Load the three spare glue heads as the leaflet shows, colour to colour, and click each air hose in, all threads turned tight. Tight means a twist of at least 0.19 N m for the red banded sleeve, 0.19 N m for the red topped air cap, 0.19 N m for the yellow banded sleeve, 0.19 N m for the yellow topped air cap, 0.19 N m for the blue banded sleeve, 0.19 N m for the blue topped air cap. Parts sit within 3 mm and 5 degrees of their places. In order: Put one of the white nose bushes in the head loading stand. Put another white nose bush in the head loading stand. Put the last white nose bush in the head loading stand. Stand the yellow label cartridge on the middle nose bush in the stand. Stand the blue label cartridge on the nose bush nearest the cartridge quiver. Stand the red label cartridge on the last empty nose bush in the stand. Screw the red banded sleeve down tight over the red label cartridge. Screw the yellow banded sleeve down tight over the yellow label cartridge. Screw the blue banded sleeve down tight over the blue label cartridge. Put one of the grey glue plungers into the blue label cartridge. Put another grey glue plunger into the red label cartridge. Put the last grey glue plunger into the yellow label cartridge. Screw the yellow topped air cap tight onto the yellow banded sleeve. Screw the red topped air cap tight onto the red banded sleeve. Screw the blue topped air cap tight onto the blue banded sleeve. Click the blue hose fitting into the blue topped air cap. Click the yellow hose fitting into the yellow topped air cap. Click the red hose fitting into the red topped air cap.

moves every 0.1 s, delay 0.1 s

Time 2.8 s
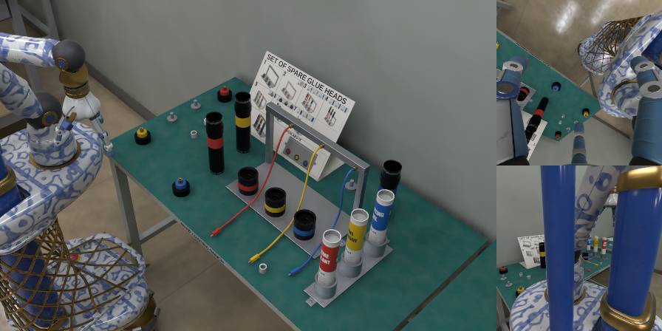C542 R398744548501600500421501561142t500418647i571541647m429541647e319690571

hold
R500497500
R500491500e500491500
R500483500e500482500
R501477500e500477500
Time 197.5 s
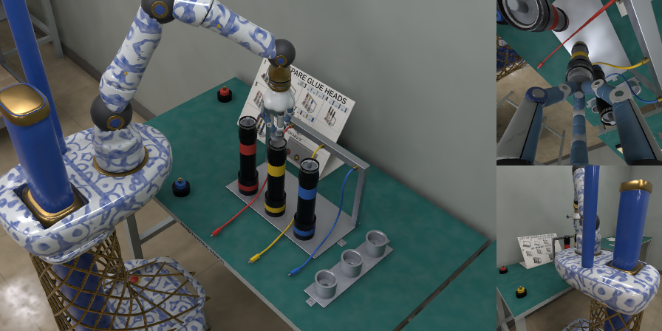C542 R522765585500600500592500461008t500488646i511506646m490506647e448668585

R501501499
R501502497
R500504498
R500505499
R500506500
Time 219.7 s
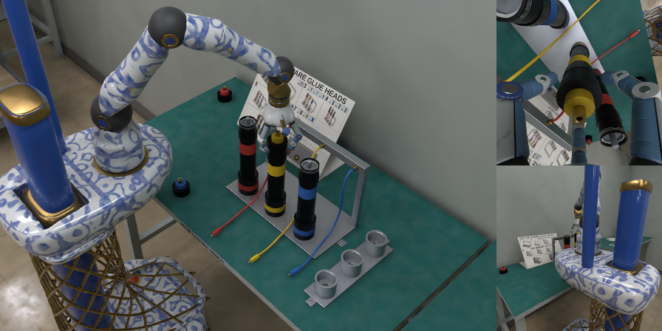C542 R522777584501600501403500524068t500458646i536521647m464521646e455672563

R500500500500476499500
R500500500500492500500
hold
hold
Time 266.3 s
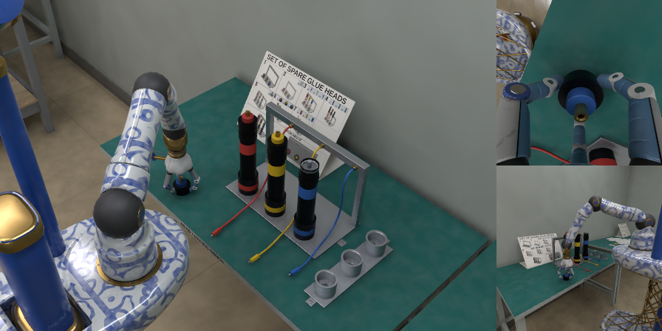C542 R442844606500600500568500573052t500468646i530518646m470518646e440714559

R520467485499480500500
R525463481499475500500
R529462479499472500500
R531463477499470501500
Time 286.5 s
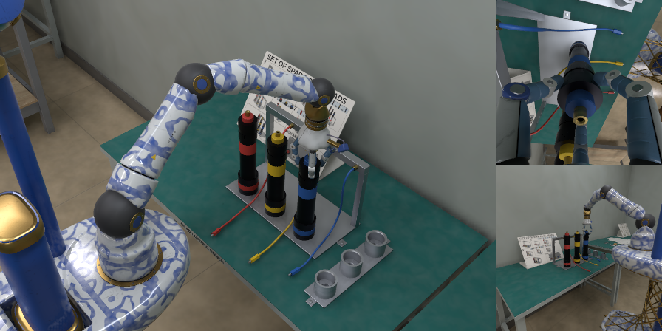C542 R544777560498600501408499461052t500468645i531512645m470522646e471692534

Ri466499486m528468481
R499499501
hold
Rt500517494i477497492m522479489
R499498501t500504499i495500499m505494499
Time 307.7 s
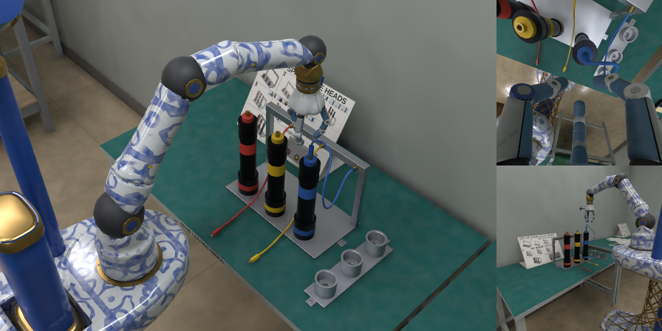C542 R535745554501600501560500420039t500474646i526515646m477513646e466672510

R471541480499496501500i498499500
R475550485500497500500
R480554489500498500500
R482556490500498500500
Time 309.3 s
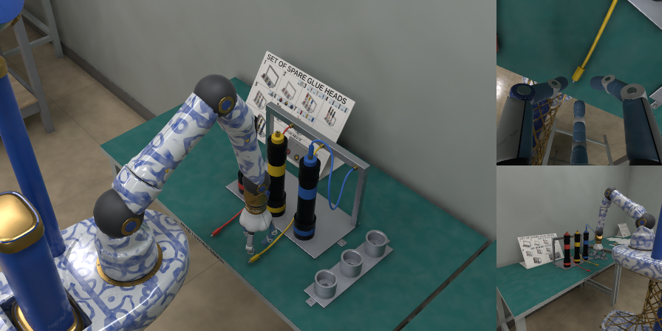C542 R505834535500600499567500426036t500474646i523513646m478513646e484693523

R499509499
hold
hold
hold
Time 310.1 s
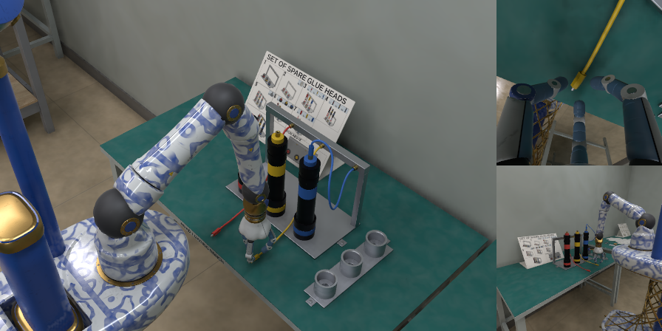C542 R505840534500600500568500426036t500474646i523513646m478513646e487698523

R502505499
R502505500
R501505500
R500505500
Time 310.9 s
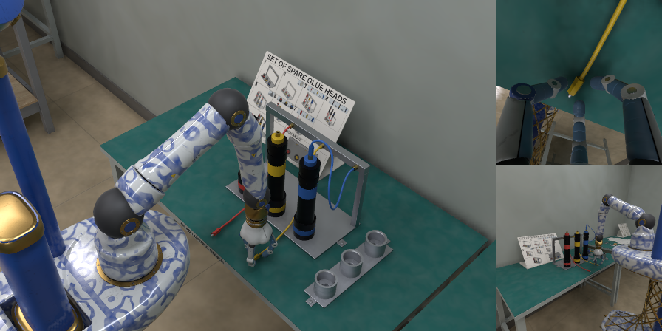C542 R506844534500600500568500426036t500474646i523513646m478513646e489702524

R500506500
R500506500
R500505500
R500505500
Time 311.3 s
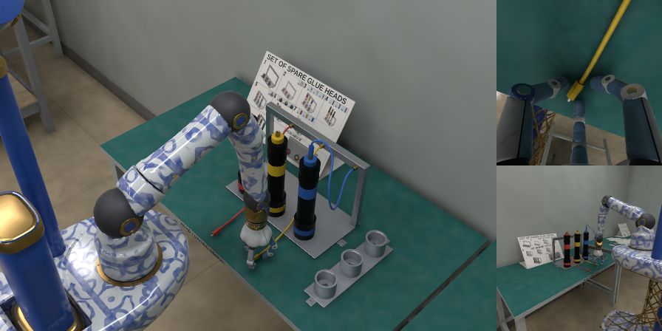C542 R506847534500600500568500426036t500474646i523513646m478513646e490704525

R500499500t500501500i498499500m501499500
Rt500506498i492496497m507495497
Rt500511496i487492494m513492494
Rt500512495i486492493m515492493
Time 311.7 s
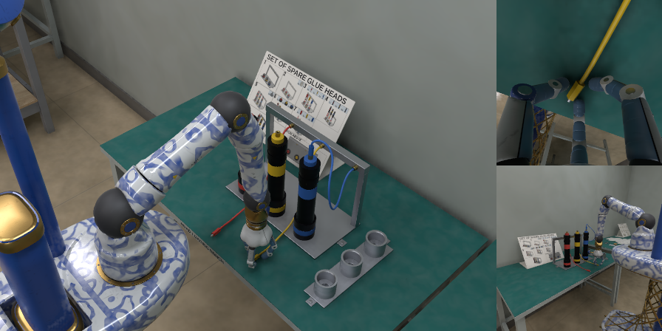C542 R506847534500600500568500426028t500477645i519511645m481511645e490705525

Ri490494496m510494496
Rt500506499m506496498
Rt500502500i498498500m500499501
Rt500496503i506502503m492504504
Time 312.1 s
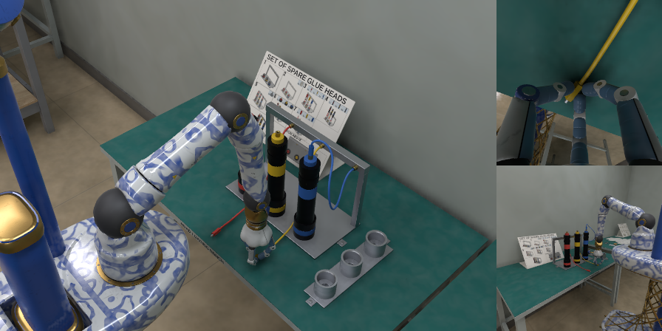C542 R506847534500600500568500426011t500484643i511507642m491506641e490705525

Rt500494503i509504504m490505505
hold
Rt500494501i507504502m493504502
Rt500495501i505503501m495503501
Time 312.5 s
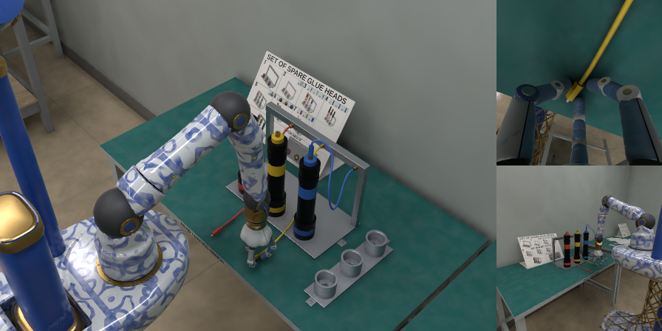C542 R506847534500600500568500426027t500478646i518511646m482511646e490705525

Rm496502500
R500499499t500502500i499499500m502498500
Rt500506500i496498500m504497500
R500499500
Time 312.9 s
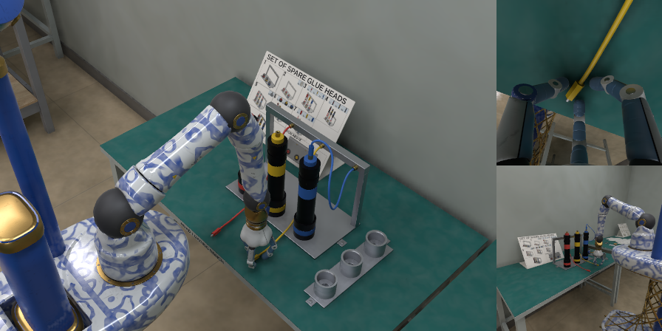C542 R506847534500600500568500426034t500475647i522513646m478513647e490704525

Rt500505500i496498500m504497500
Rt500505500i496497500m505497500
Rt500505500i496497500
Rt500505500i496497500m505498500
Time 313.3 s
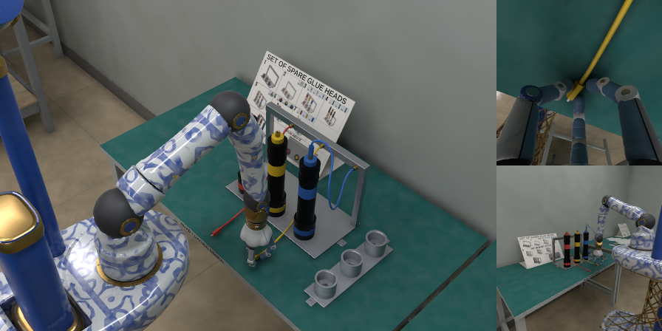C542 R506847534500600500568500426022t500482647i517510646m484509647e490704525

Rt500500499i496498500m505497499
Rt500499499i500500499m506497499
Ri500500499m506496499
hold
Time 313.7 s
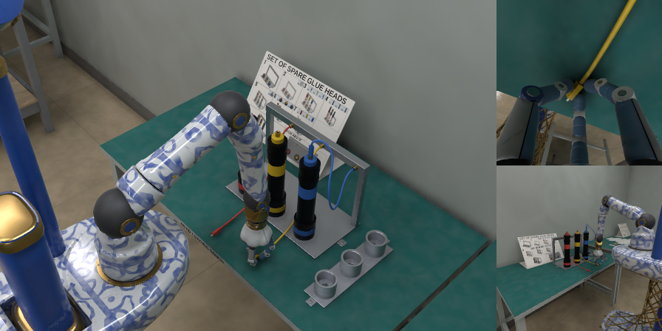C542 R506847534500600500568500426016t500482647i515508647m488508647e490704525

Rm505496499
Ri501500500m505496499
Rm506496499
Rm504497499
Rt500504498i496498498m506496496
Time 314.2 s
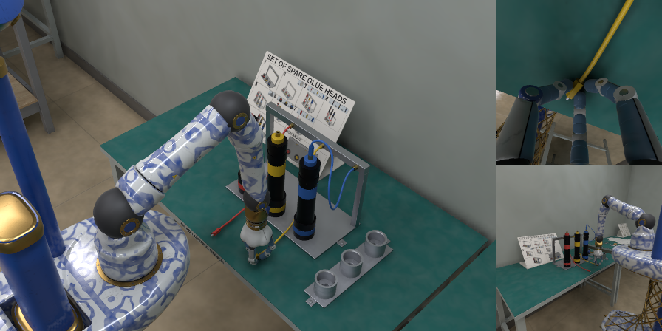C542 R506846534500600500568500426015t500481647i515508646m492506648e490704525

Rt500506497i493496497m508494494
hold
Rt500506498
Rm504495497
hold
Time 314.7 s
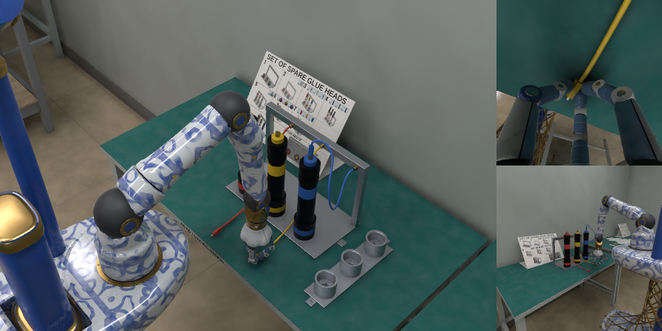C542 R506847534500600500568500426008t500483646i510506644m495505645e490704525

R500499500
R500496500501500500500
R500490500501500499500
R502480503502499496500
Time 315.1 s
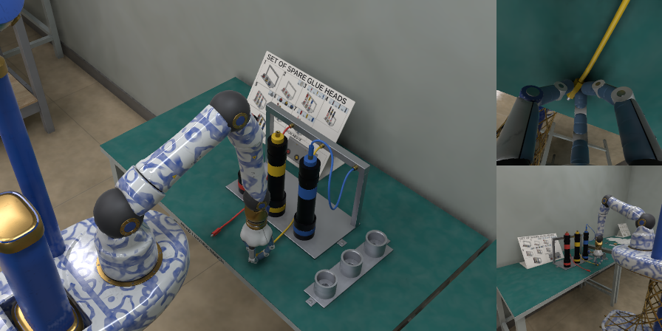C542 R506846534500600500568500426008t500483646i510506644m496505645e490704524

R505470507503499492500
R508459511506499486500
R511452515508499481500
R512450518509499478500
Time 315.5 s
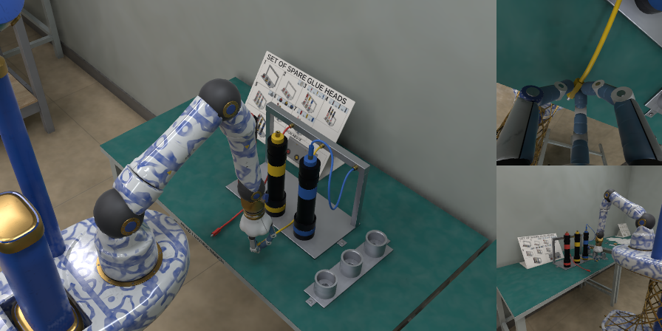C542 R509834537512599506568496427008t500483646i510506644m496505645e483692522

R513450521510499477500
R514449522511498477500
R513449522512498478500
R512448522513498480500
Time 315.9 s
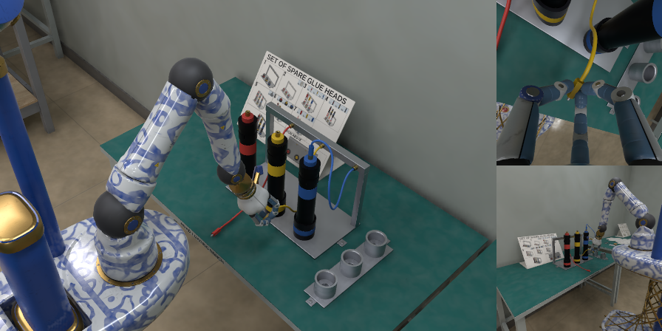C542 R515811546542588521567486427008t500483646i510506644m496505645e469678519

R512448523514497481500
R511447524515497482500
R510448524516497483500
R508450526517495484500
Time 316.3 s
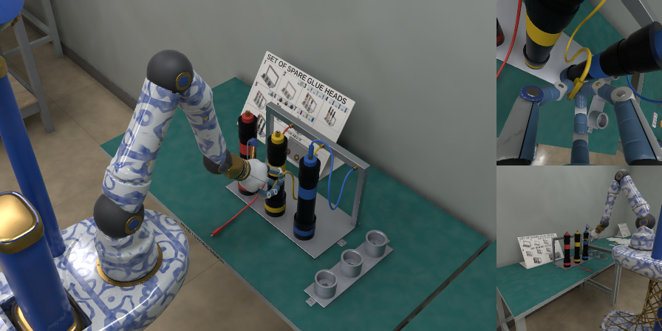C542 R520788556562568539565483426008t500483646i510506644m496505645e460669512

R507451528519494484500e494495494
R504456530522493484500
R500462532525492484500
R498472530524492486500
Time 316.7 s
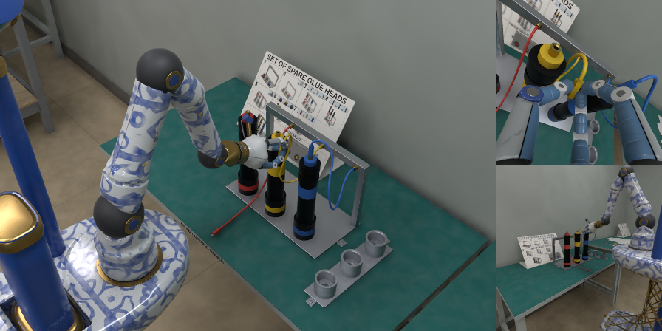C542 R522767568571539559567489427008t500483646i510506644m496505645e457667509

R496481527522492487500
R495489521518494490500
R497496514512496493500
R498499507507497496500
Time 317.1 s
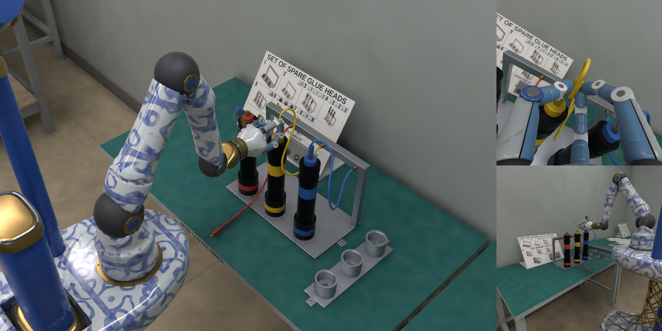C542 R520757579568507573573499432008t500483646i510506644m496505645e465674516

hold
hold
R500500500500500499500
hold
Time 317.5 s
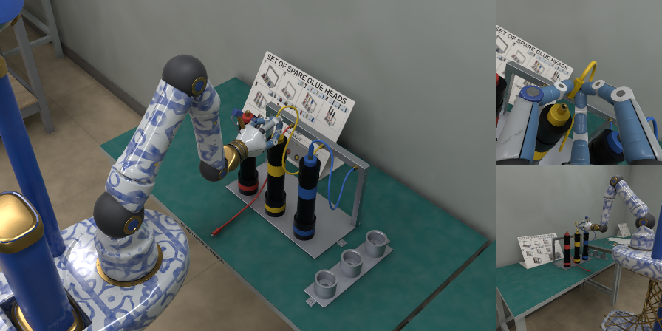C542 R520756581566500575575501434008t500483646i510506644m496505645e467677519

hold
hold
R501501500
R502503500
R502505500
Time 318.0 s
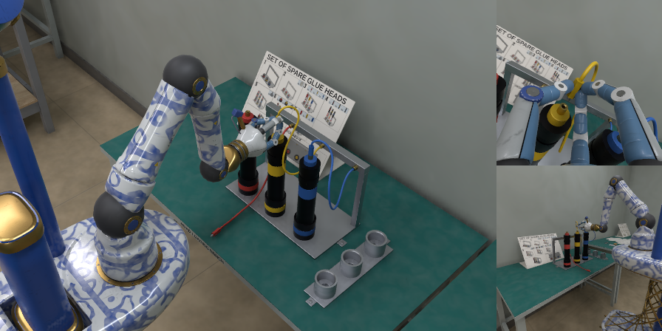C542 R520757581566500575575500434008t500483646i510506644m496505645e468677519

R501505500
R500505500
R500505500
R500506500
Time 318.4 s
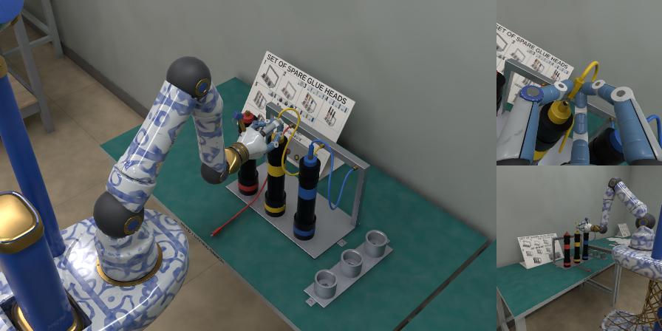C542 R520759581566500575575500434008t500483646i510506644m496505645e469679520

R500506500
R500505500
R500505500
R500506500
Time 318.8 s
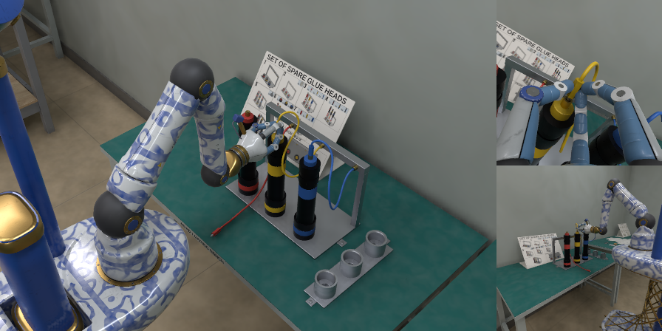C542 R520761581566499575575500434008t500483646i510506644m496505645e471681522

R500505500
hold
hold
hold
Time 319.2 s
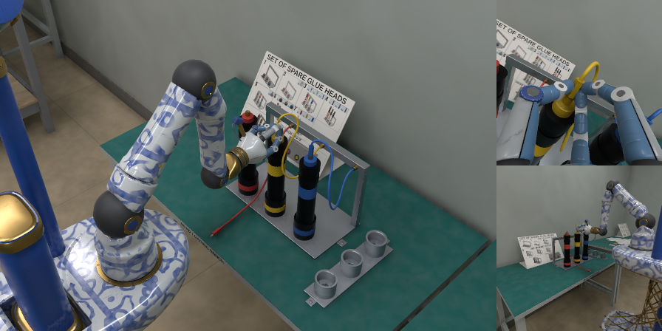C542 R520763581566499575575500434008t500483646i510506644m497505645e472682523

Rt500504498i499499499m501496498
R501501500t500501499i503501501m495500500
Rt500497500i507504502m487504502
Rt500496500i508504502m485505502
Ri506504502m485505502
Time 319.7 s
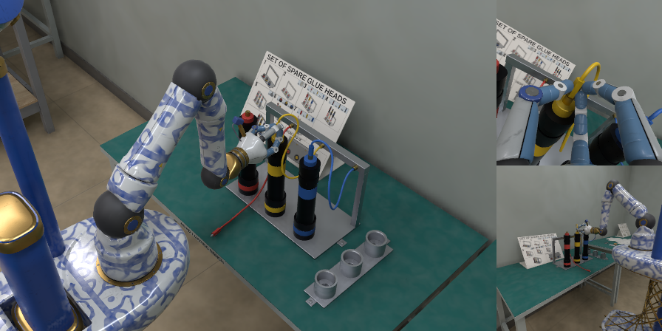C542 R520763581566499575575500434012t500482646i512507645m494506645e472683523

Rm491504501
Rm497502500
hold
hold
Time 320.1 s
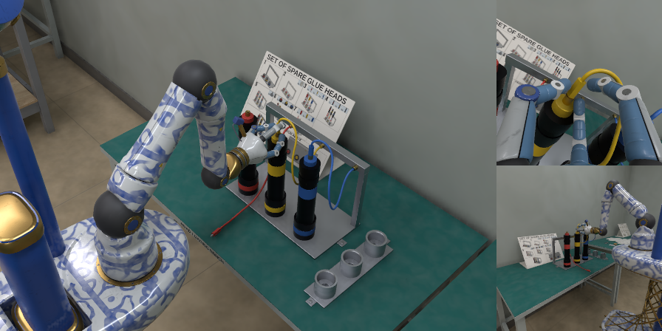C542 R520763581566500575575500434027t500479646i518511647m481511646e472683523

Rm500499500
R500500500499500501500m501499500
R500499500497500503500
R500498501494500506500
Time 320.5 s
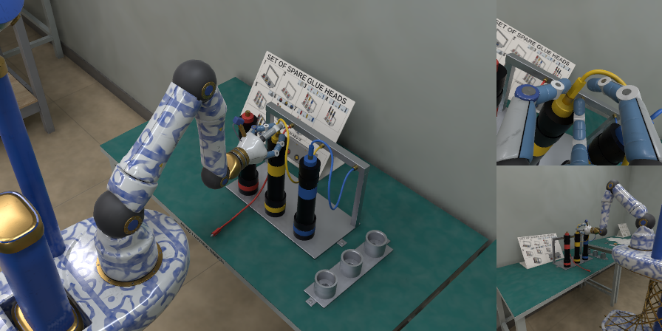C542 R520763581566500575575500434027t500479646i518511647m481511646e472682523

R500497501490500510500
R500496501485500514500
R501496501482500517500
R501496502481500518500
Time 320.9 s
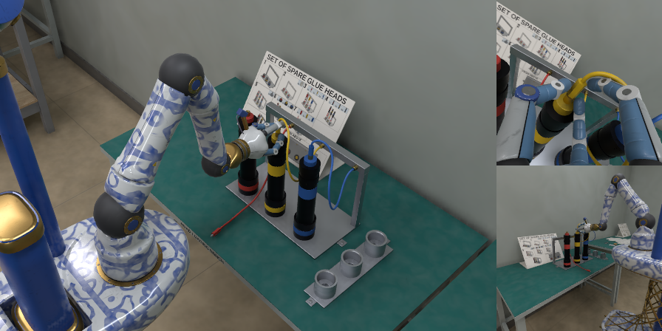C542 R521763582565520573575500434027t500479646i518511647m482510646e464673515

R501496502480500519500
R501496502479500519500
R501497502479500519500
R501498503479500519500
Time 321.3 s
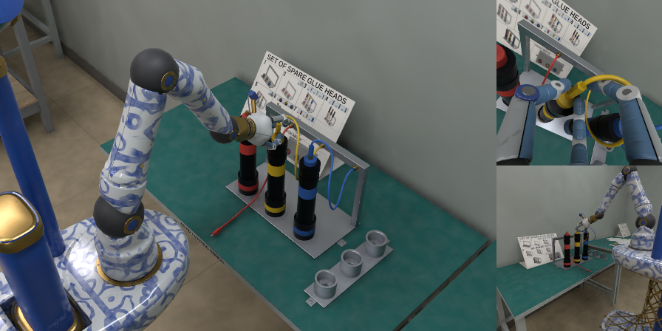C542 R521762583555555563575500434026t500479646i518511647m482510646e453664504

R501498503480500519500
R502498503480500520500i501499500e509507512
R503499503479500519500
R503500503479500519500
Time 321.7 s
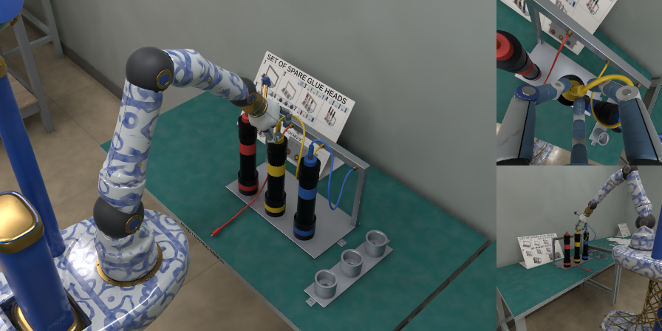C542 R521762583536583542575501434026t500479646i518511647m482510646e453665506

R502501504479500519500i502500500
R502502503481500517500
R502502502484500515500i502501500
R502502502487501512500
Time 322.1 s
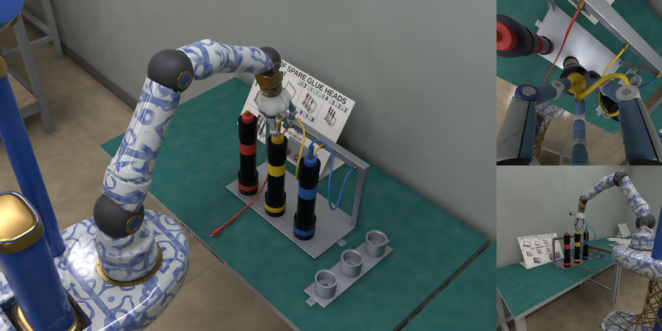C542 R521762584513598514575500434026t500479646i518510646m482510646e462673517

R501502501491500508500i503501500
R501503501495500505500i503501501
hold
hold
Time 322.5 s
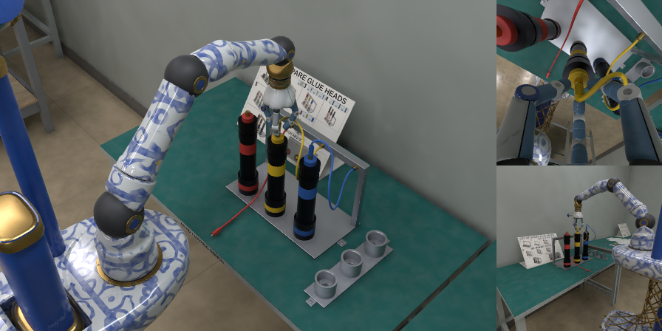C542 R521762584500600501575500434027t500479646i519511646m482510646e468681524

hold
hold
hold
hold
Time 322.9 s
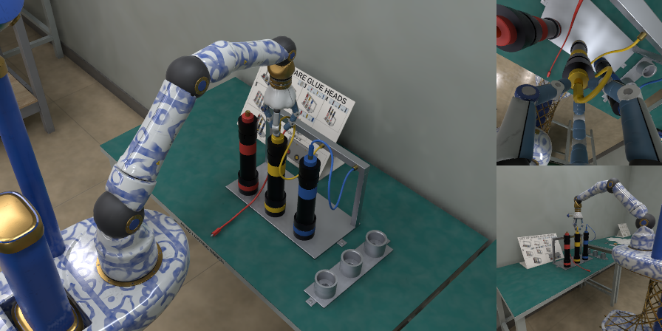C542 R521762584500600500575500433027t500479646i520511647m482510646e468681524

hold
Ri500499500
hold
Ri499499500
R500499500t500504500i495498500m504498500
R499496500
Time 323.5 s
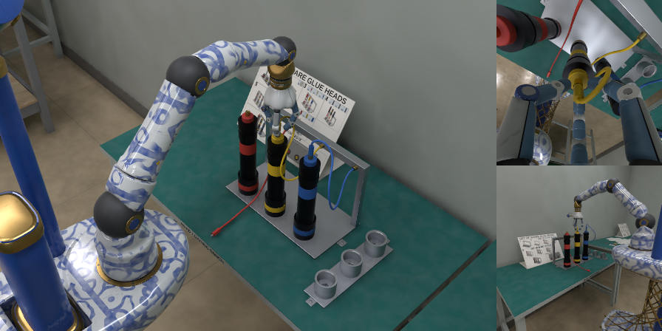C542 R521763584500600500575500433027t500479646i520511647m482510646e468681524

R499494500t500504500i495498500
R499495500499500500500t500504500i495497500m504498500
R500497500t500504500i495497499m504498500
Rt500504500i495497499m504498500
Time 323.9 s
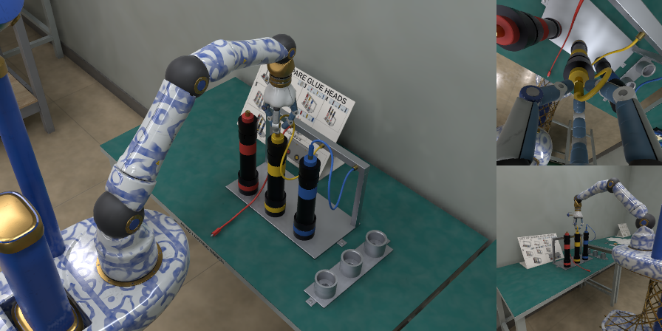C542 R521761584500600500575500433017t500483646i514508647m486508646e468681524

Rt500502500i497498500m504498500
Rt500501500i499499500m500499500
Rt500506497i492495496m507496496
R500501500t500511495i486492492m513492493
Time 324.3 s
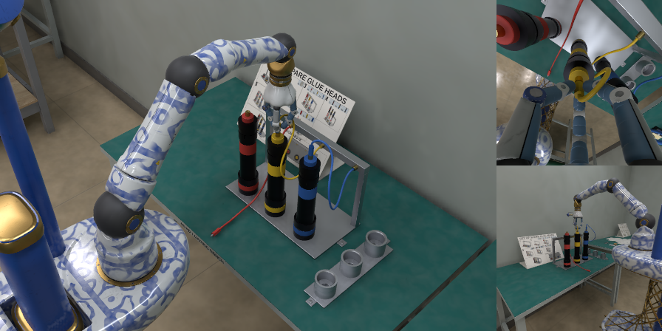C542 R521760584500600499575500433012t500485647i512507648m489507647e468681525

R500503500m512493493
R500504500
R500506500m511493493
R500508500t500511494i486492491m513492492
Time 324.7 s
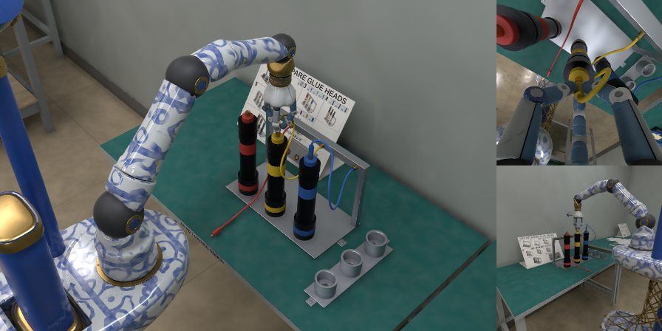C542 R521761584500600500575500433009t500486646i511506647m490506646e468681525

R500510500t500513494i484491490m514491491
R500512500t500513494i484490490m515491491
R500514500
R500515500
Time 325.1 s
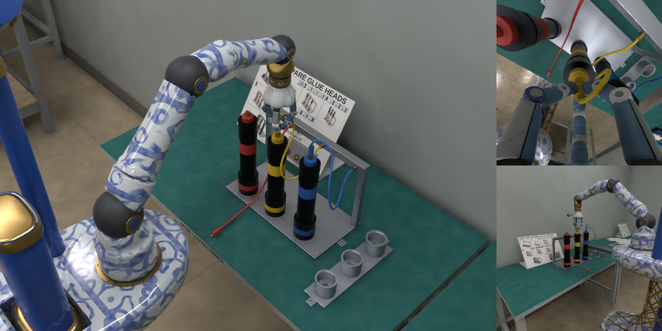C542 R521762584500600500575500433008t500487646i511506646m490506645e468681525

R500517500
R501500501
R501498501
R500500501500500500500
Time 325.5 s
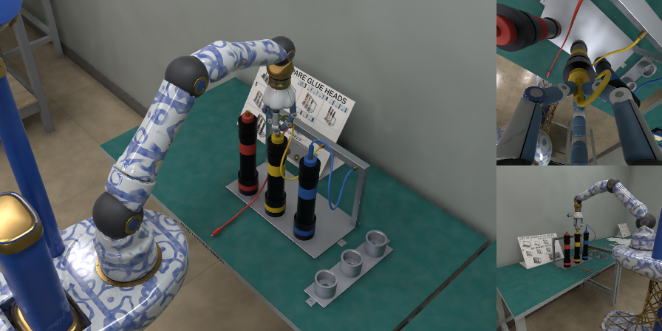C542 R521762584500600500575500433009t500486646i510507646m490506645e468681525

hold
R500500501
hold
R500498501
R500496500
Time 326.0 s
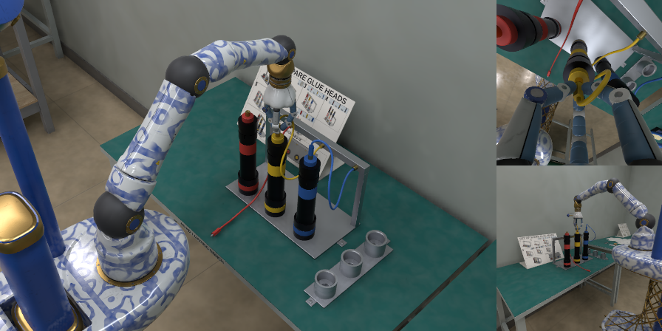C542 R521762584500600500574500433009t500487647i509507646m490506646e468681525

R500495500
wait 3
R500497501t500509495i490493493m511494493
Rt500498498i501499498m500500498
Rt500489499i511505500m490506500
R499494500t500488500i513506500m489507500
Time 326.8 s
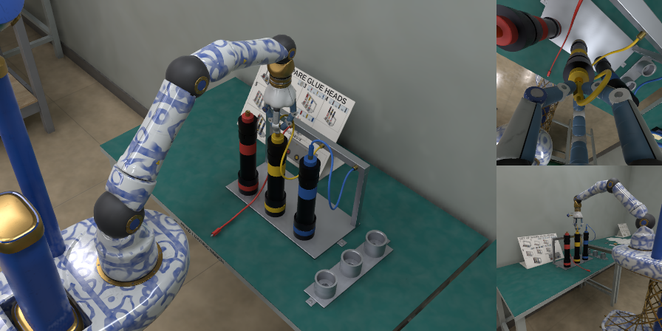C542 R521761584500600500574500433010t500486646i510507646m488506646e468681525

R499491499t500489501i514507501m489507501
R500483499t500496501i511505501m494504501
R500475499i505502501m498501501
R494470496i500500501
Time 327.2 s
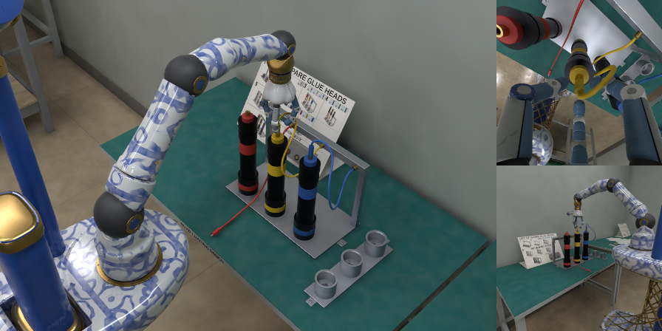C542 R521757584500600500575500433037t500474646i523514646m477513646e467680524

R488470492
R478479485500499500500i497498500
R470492480
R464510477i499499500
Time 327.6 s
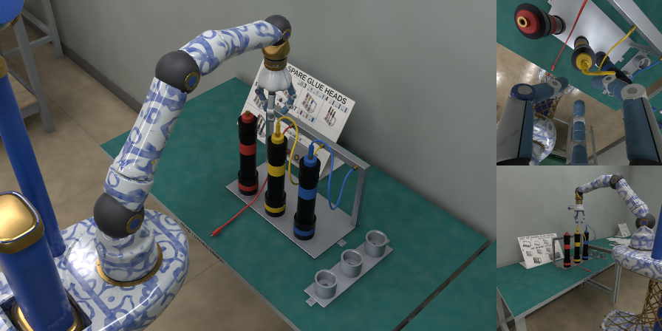C542 R516746581500600500575500434037t500474647i524514647m477513647e462674519

R464526478500499501500
R468540482
R472550486499499500500
R475555489499499500500
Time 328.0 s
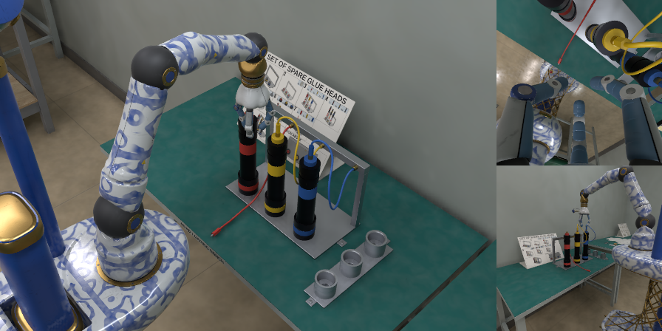C542 R501756571500600501576500435036t500474647i523513647m477513647e453666511

R477556491
R478556491
R478556491
R478555491
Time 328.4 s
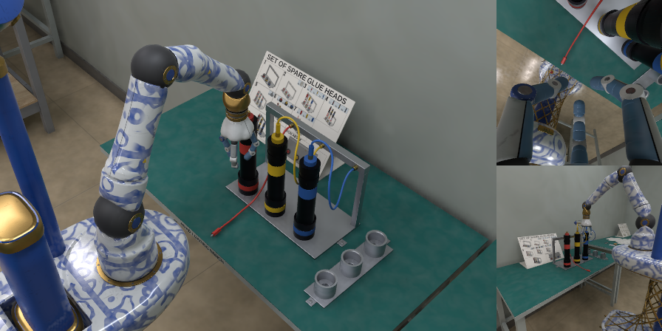C542 R491780567500600499576500435036t500474647i523513647m477513647e453668514

R478556491
R480557492501499500500
R482557493
R484558493
